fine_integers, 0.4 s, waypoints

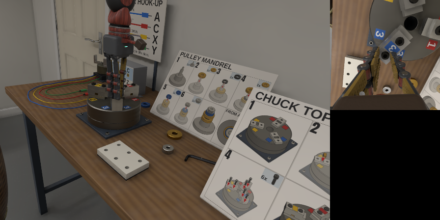R 448 -292 151, -1 0 -100, 99 -11 -1, 22. Camera -149 -656 408, 87 28 -41, 35 -93 11
44751,-29235,15136,-23361,-20903,76,2162

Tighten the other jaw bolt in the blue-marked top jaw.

44698,-29318,15130,-18448,-25322,29,0
